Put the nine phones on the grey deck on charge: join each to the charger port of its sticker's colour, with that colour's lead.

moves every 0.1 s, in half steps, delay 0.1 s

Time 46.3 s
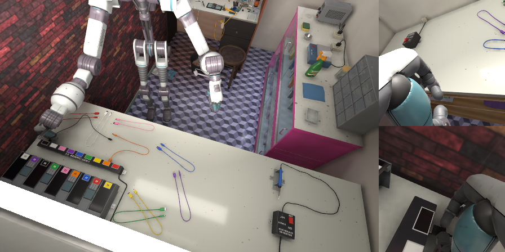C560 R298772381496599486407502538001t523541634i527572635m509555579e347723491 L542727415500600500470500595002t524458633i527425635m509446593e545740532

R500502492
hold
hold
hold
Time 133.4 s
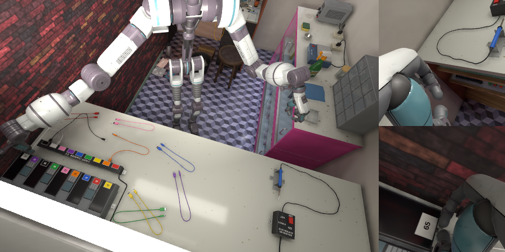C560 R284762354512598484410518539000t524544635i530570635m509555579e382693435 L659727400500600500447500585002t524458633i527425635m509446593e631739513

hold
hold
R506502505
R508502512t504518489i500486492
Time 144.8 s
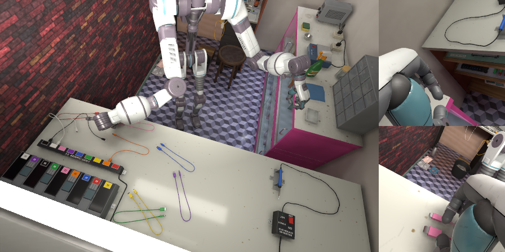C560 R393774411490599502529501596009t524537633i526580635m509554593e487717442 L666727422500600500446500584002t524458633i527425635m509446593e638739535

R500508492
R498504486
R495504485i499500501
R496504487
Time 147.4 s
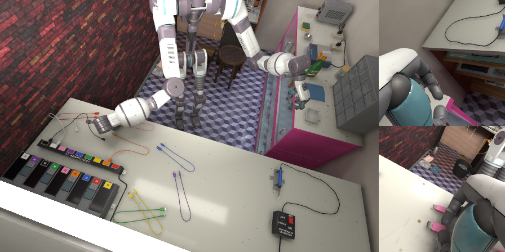C560 R392777409490599502529501596001t525544632i527575634m509555580e484717441 L667727422500600500446500584002t524458633i527425635m509446593e638739535

R498496501m500501499
R498488501
R500470500t501508497i502491496
R502456499t500505498i501494497m500500499
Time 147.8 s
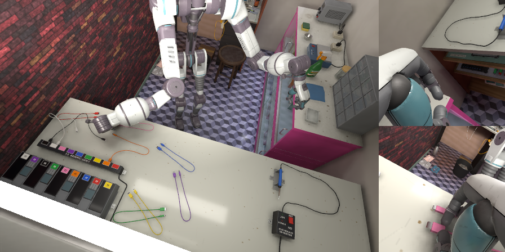C560 R392776409490599502529501596001t525544632i527574635m509556579e485717441 L667727422500600500446500584002t524458633i527425635m509446593e638739535

R500468500t500503499i500495498
Ri500495498
hold
R500500500t501505498i501495498
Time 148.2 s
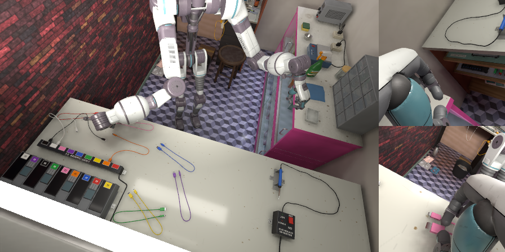C560 R392770409490599502529501596001t524543633i527574635m509556578e486715440 L667727422500600500446500584002t524458633i527425635m509446593e638739535

R500502500
R502516499502500506500
R502528501501500510500e506524519
R502530501500500508500e501532523
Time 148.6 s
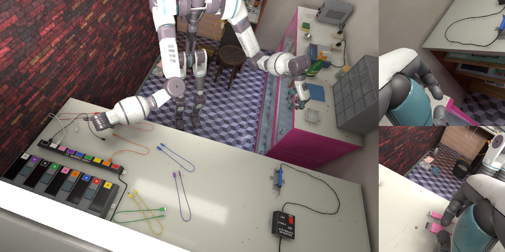C560 R392771409488599502529501596001t525543633i527574635m509556578e486716441 L667727422500600500446500584002t524458633i527425635m509446593e638739535

R498524501t500504498i500496498e493526519
R498514501t500501499i500499499e493514511
Rt500499500i500501500
hold
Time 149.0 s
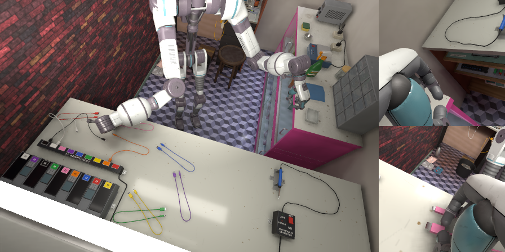C560 R392776409484599502529502596001t524543633i527574635m509556578e485721445 L667727422500600500446500584002t524458633i527425635m509446593e638739535

Rt500499500i500502500
Rt500496500i500504500m500499505
Rt500495500i499505500m500498509
Rm500499510
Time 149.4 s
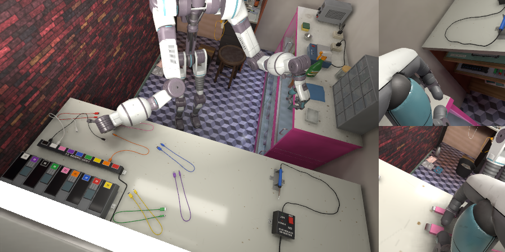C560 R392776409485599502529502596004t524541633i527576635m509556579e485721445 L667727422500600500446500584002t524458633i527425635m509446593e638739535

Rm500500508
Rm500500506
R500498500
R502486499e501504502
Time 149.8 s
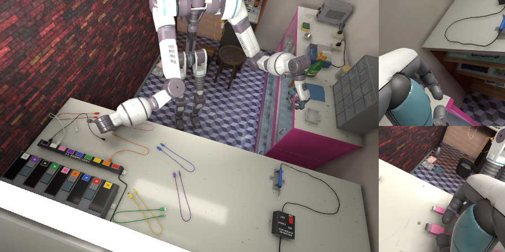C560 R392776409485599502529502596009t524537633i526580635m509554591e485721445 L667727422500600500446500584002t524458633i527425635m509446593e638739535

R506472498e508494498
R516466497501500496500e516476485
R524466497500500492500e524460476
R525476499500500492500e523466478
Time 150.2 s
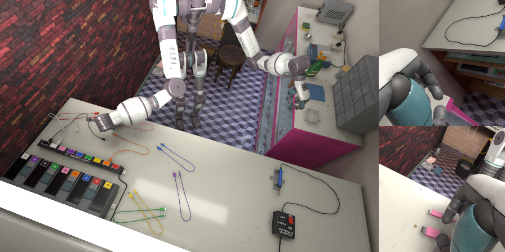C560 R394771409486599502529502596009t524537633i526580635m509554592e487719443 L667727422500600500446500584002t524458633i527425635m509446593e638739535

R520484498501500496500e517476486
hold
R502496499
hold
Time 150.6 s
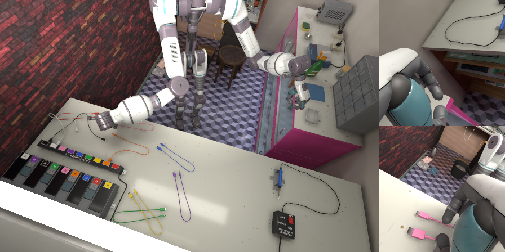C560 R398767408490599502529501596009t524537633i526580635m509554592e491714440 L667727422500600500446500584002t524458633i527425635m509446593e638739535

hold
R489510499
R480520502
R474528504500498500500
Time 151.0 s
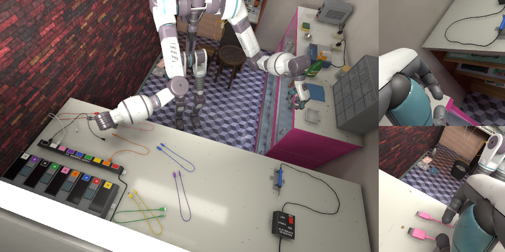C560 R396769408489599502529501596009t524537633i526580635m509554592e489714441 L667727422500600500446500584002t524458633i527425635m509446593e638739535

R474532504
R480532504
R488528502
R496520499
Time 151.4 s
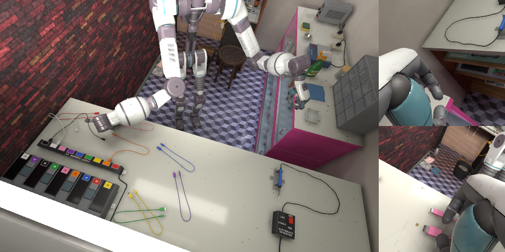C560 R392775409490599502528501596009t524537633i526580635m509554592e485716441 L667727422500600500446500584002t524458633i527425635m509446593e638739535

R500514500
R499508496
R498508492
R499508496i500501501
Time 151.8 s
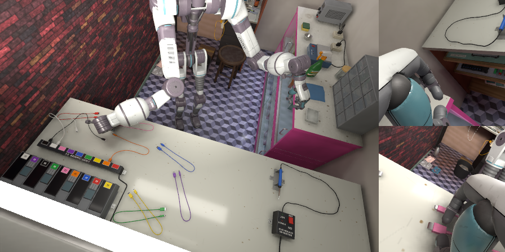C560 R391777409489599502528501596009t524537633i526579634m509554592e484717441 L667727422500600500446500584002t524458633i527425635m509446593e638739535

R499510502
R499510502i500500501
hold
Ri500501502
hold
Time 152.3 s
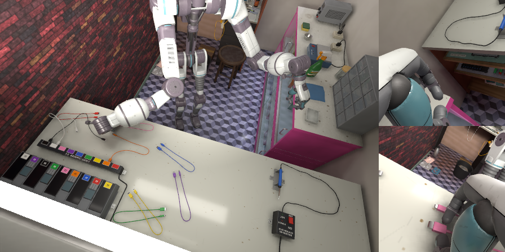C560 R391777409489599503528500596008t524537633i526579635m509554592e483717441 L667727422500600500446500584002t524458633i527425635m509446593e638739535

Rt500501500i500500501
Rt499500500
Rt500503499i500497499m500500499
Rt501507498i501494498m500500496
Rt502511496i502490496
R498510499496498499500t501509496i502490496m500500496
Rt500507497i501491497m500500496
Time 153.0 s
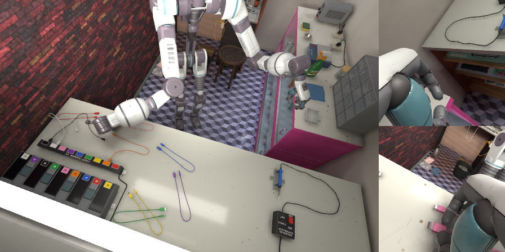C560 R391778409489599503528500596001t525543631i527575633m509554589e483717441 L667727422500600500446500584002t524458633i527425635m509446593e638739535

Rm500500496
Rt500506498i501492498m500500496
Rt500505498m500500496
Rt500503499i501494499m500500496
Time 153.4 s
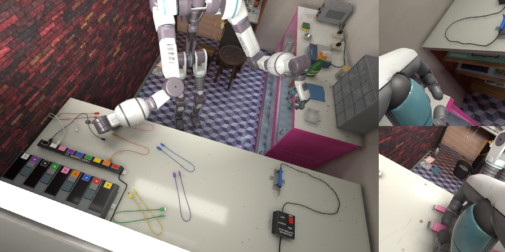C560 R391777409490599503528500596001t525544632i527575634m509554584e484717441 L667727422500600500446500584002t524458633i527425635m509446593e638739535

Rt500501499i501496499m500500496
Rt499500500i500497500m500501497
Rt499499501i500498500m500501500
Ri500499500m500501502
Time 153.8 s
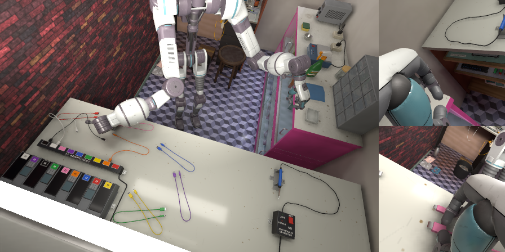C560 R391777409490599503528500596001t525543632i527575634m509555579e484717441 L667727422500600500446500584002t524458633i527425635m509446593e638739535

Rt500499501m500500504
R498508499m500499505
R498506499m500499506
Rt500502499i500497500
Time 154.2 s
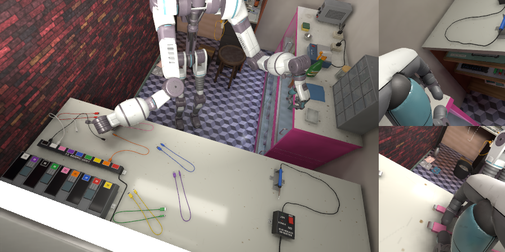C560 R391777409490599503528500596002t524542633i527575634m509554584e484717441 L667727422500600500446500584002t524458633i527425635m509446593e638739535

hold
R498504499
R498502499
R498496499i500497499
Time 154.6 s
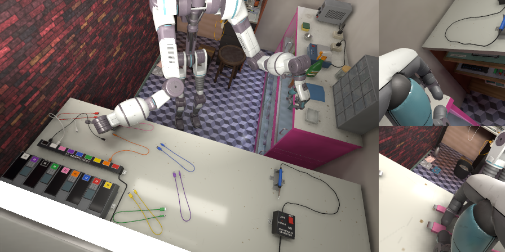C560 R391777409490599502528501596001t524543632i527574635m509554587e484717441 L667727422500600500446500584002t524458633i527425635m509446593e638739535

R500488500t500503499
R500470500i501496499m500500499
R502456501t501504499m500500497
R502468501i501496498m500500496
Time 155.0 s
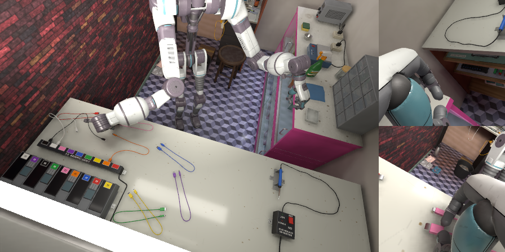C560 R391773408490599501527502596000t524543632i527573635m509554587e484716441 L667727422500600500446500584002t524458633i527425635m509446593e638739535

Rt501505498i501496498m500500496
Rm500500496
hold
Ri500496498m500501497
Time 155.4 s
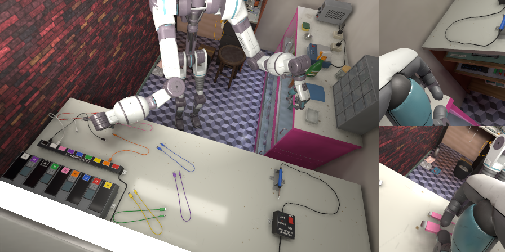C560 R391770409490599501527501596000t525544632i528573634m509554581e485715440 L667727422500600500446500584002t524458633i527425635m509446593e638739535

Rt500503499i500497499
Rt500503500i500497500
Rt499497503i499503503m500499510
R500502500t499500503i499500503m500499514
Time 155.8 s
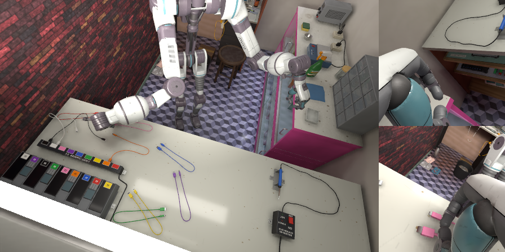C560 R391770409490599501527501596000t525549632i528568634m509555582e485715440 L667727422500600500446500584002t524458633i527425635m509446593e638739535

R500516500t499502502i500497502
R500528500502500499500t500504500
R498522501t501503498i501497498m500500501
Rt501508496i501493496m500500497
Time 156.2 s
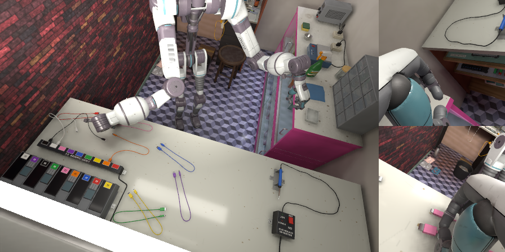C560 R391774409490599502527500596000t524550634i527567636m509554593e485716441 L667727422500600500446500584002t524458633i527425635m509446593e638739535

Rt501504498i501496498m500499496
Rt500502500i500498500m500499496
Rm500500496 L500500500
R500504500t500501499i500499499m500500496
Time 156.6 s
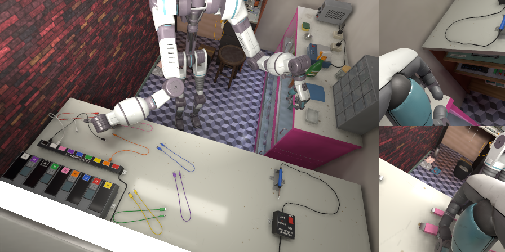C560 R391774409490599502527501596000t524550633i528566636m509553589e484716441 L667727422500600500446500584002t524458633i527425635m509446593e638739535

R502508499m500501497
R502518499
R500522500
R498516501t500498500i500502500m500500502
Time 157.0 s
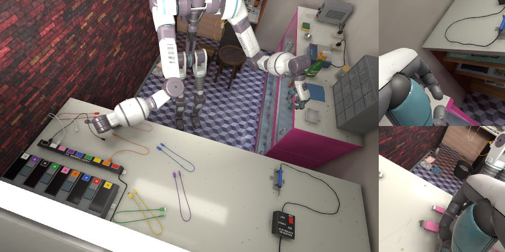C560 R391776408490599502527500596000t524550633i528566634m509554585e484717441 L667727422500600500446500584002t524458633i527425635m509446593e638739535

R500510500t500491501i499510502m500499504
Rt500487502i498514502m500500507
Rt500487502i498514502
Rt500492500i498513503
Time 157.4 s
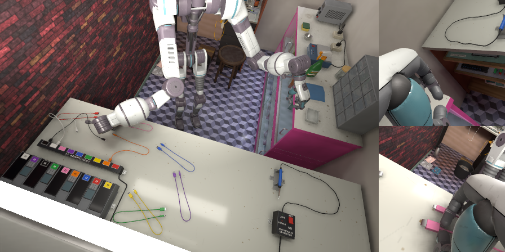C560 R391777408490599502527501596002t524540634i527573633m509554591e484717441 L667727422500600500446500584002t524458633i527425635m509446593e638739535

Rt500498499i498511504
Rt500501499i499504501
R500496500i499499500
R502484499i500498500
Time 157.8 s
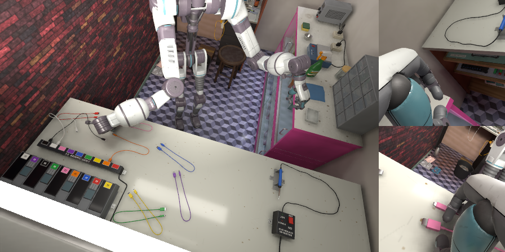C560 R391778408490599502527500596012t524536633i526583636m509554592e484717441 L667727422500600500446500584002t524458633i527425635m509446593e638739535

R506470500i500497500
R516462497
R524464497
R526470496
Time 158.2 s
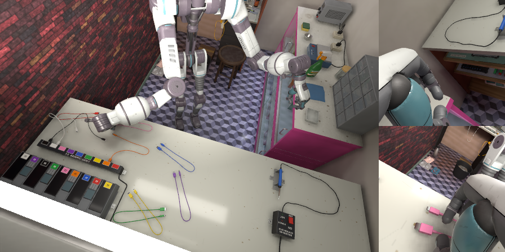C560 R394771408490599502527501596010t524537633i526580636m509554592e486716441 L667727422500600500446500584002t524458633i527425635m509446593e638739535

R520480498
R512492498
hold
hold
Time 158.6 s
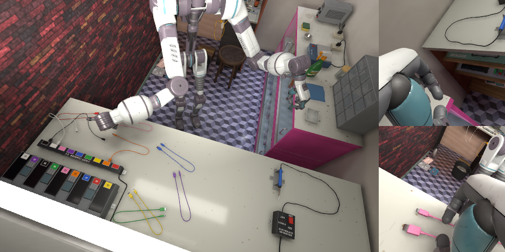C560 R398768408490599502527501596010t524537633i526580635m509554592e490714441 L667727422500600500446500584002t524458633i527425635m509446593e638739535

R498500501
hold
hold
R487508504500498500500
R473518506500496500500
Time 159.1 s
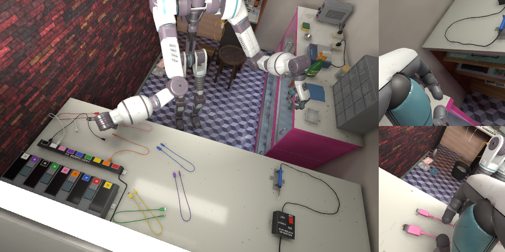C560 R397768408490599502527501596010t524537633i526580635m509554592e489715441 L667727422500600500446500584002t524458633i527425635m509446593e638739535

R465528509500492500500e475526514
R467530508498492501500e470540524
R475532508498494501500e470540526
R485528505e479526519
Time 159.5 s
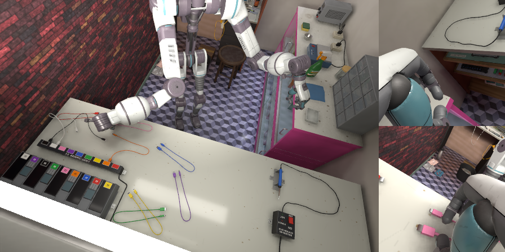C560 R391773409490599502523501597010t524537633i526580635m509554592e484720443 L667727422500600500446500584002t524458633i527425635m509446593e638739535

R492522502e487516512
R496516501e490514509
R499510496
R500510492
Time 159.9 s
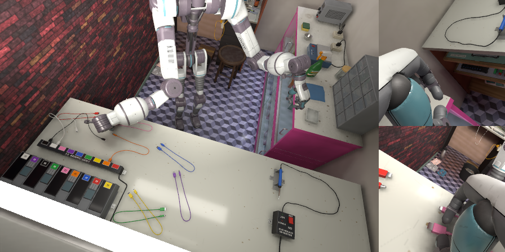C560 R389777410490599501522501598010t524537633i526580635m509554592e480724447 L667727422500600500446500584002t524458633i527425635m509446593e638739535

R498512494i500499500
R500514500
hold
hold
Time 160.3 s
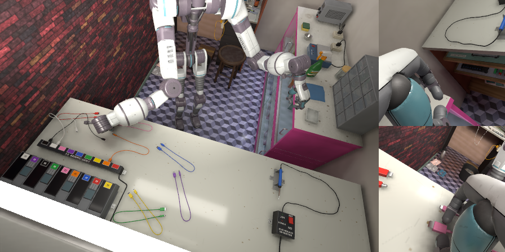C560 R388777409490599502522500598010t524537633i526580635m509554592e480724446 L667727422500600500446500584002t524458633i527425635m509446593e638739535

hold
Ri500500501
Ri500499501
Ri500500501
Rt500502499i500498499
Rt501507498i501494498m500500496
Rt502511496i502490496
Rm500500496
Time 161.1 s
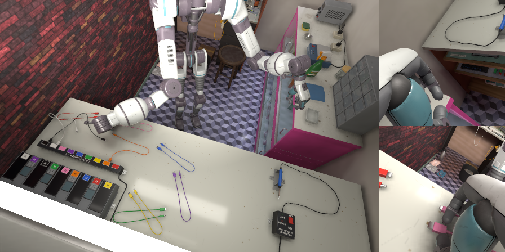C560 R389778410490599503522500598006t524539632i526578634m509554591e480724446 L667727422500600500446500584002t524458633i527425635m509446593e638739535

Rt501507497i501493498m500500496
Rm500500496
R500512500t500508497i501492498m500500496
Rt500507498m500500496
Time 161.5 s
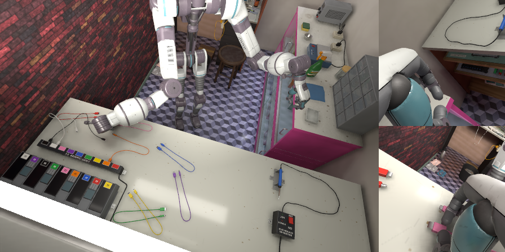C560 R389778409490599502522500598001t525543631i527575633m509555586e480724446 L667727422500600500446500584002t524458633i527425635m509446593e638739535

Rt501505499i501494499m500500496
Rt501503499i501496499m500500496
Rt501502500i500498500m500501497
Rt501500500i500499500
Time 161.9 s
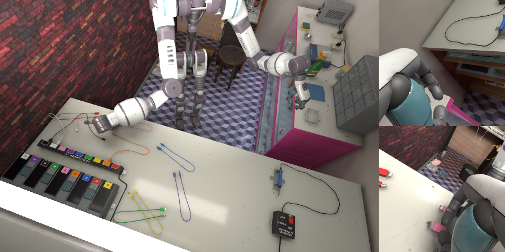C560 R389777409490599502522500598001t524543632i527574634m509555580e480724446 L667727422500600500446500584002t524458633i527425635m509446593e638739535

Rt500499500i499500500m500501500
Rt500499500i500502501m500500503
R500510500m500499505
R501506502m500499505
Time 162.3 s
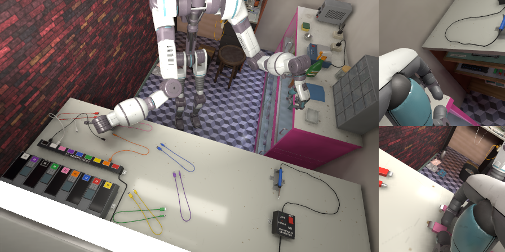C560 R388778409490599502522500598003t525541632i527574633m509556580e480724446 L667727422500600500446500584002t524458633i527425635m509446593e638739535

R501504502t500502500i500501501m500499504
Ri500500501m500500503
R501504502t500503500i500499501
R501502502
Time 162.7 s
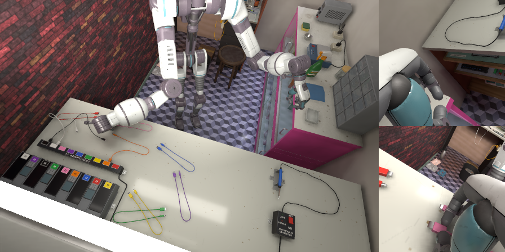C560 R389778409490599502522501598002t525542632i527574634m509554586e480724446 L667727422500600500446500584002t524458633i527425635m509446593e638739535

R501498502i500498500m500500501
R500492500t500503499
R500476500i500497499e509484489
R501458502t500504499i500496499e514470479
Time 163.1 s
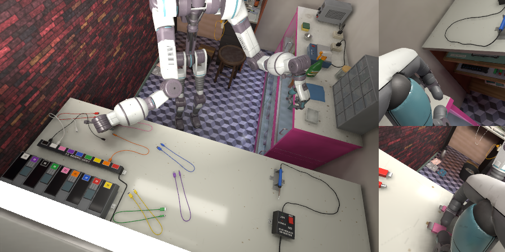C560 R389777409490599501522501598001t525542633i527574635m509554587e480724446 L667727422500600500446500584002t524458633i527425635m509446593e638739535

R502462501m500500499e514474483
R501484502t501505498i501495498
Rt501506497i501494497m500500498
Rt501507497
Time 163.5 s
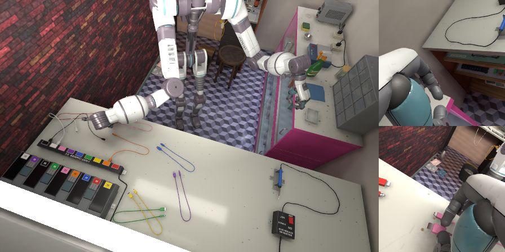C560 R389770410490599501522502598001t524543633i527573635m509554586e483720443 L667727422500600500446500584002t524458633i527425635m509446593e638739535

Ri501493497m500500498
hold
R500504500501500502500t501509496i502492496m500500498
R500518500500500506500e501522516
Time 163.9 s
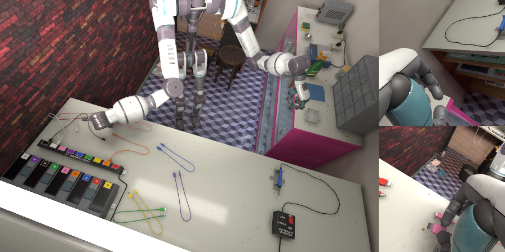C560 R389770409490599501522501598001t524542633i527573635m509555584e483720443 L667727422500600500446500584002t524458633i527425635m509446593e638739535

R502530499497500509500t501510495i502491495m500501498e501536529
R502530501498500507500e498534528
R500518500t501507497i501493497m500500499e495518518
R501512502t500502499i500498499m500499501e497510509
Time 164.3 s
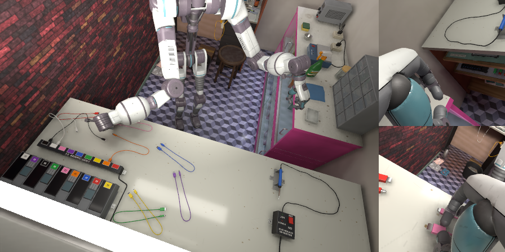C560 R389775409485599500522504598001t524543633i528573635m509555582e483725448 L667727422500600500446500584002t524458633i527425635m509446593e638739535

Rt500499500i500501500
hold
Rt500498500i500502500
Rt500496500i499504500m500500503
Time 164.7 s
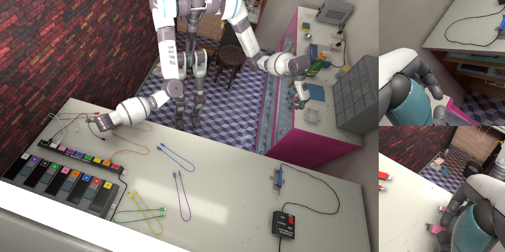C560 R389776410485599500522504598001t524542633i527574635m509554583e482726449 L667727422500600500446500584002t524458633i527425635m509446593e638739535

Rt500495500i499505500m500500506
Ri499504500m500500507
Rm499500506
hold
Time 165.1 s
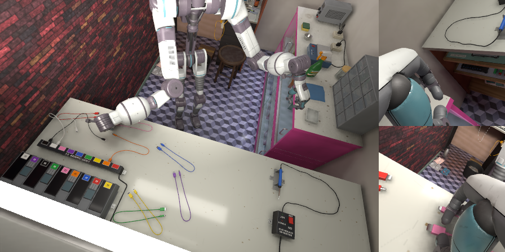C560 R389776410485599500522504598008t524538633i527579635m509554589e482726449 L667727422500600500446500584002t524458633i527425635m509446593e638739535

R500496500m500500502
R502482499e506490494
R508470500501502498500m500500501e516476483
R520466498503506495500e524458468
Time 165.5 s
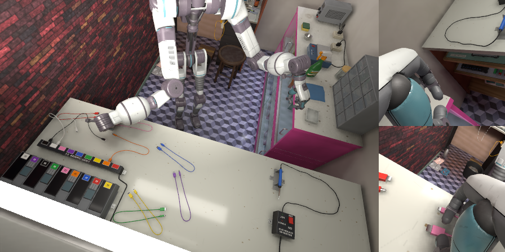C560 R389775410485599500522504598010t524537633i526580635m509554592e483726448 L667727422500600500446500584002t524458633i527425635m509446593e638739535

R529472498504508493500e527450465
R527478494502506493500e523458472
R520486496e514472483
R508498500502502499500e506488494
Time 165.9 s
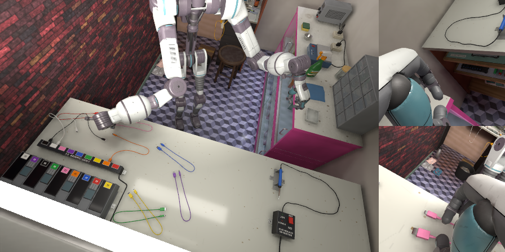C560 R394768409489599501526502597010t524537633i526580635m508554593e488716442 L667727422500600500446500584002t524458633i527425635m509446593e638739535

R502500499502502499500
hold
R500500500
hold
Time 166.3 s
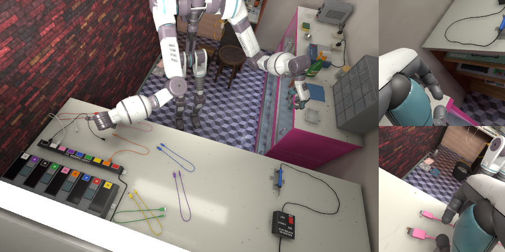C560 R395768409490599502527500596010t524537633i526580635m508554593e488715441 L667727422500600500446500584002t524458633i527425635m509446593e638739535

hold
hold
R500498500
hold
R500500500
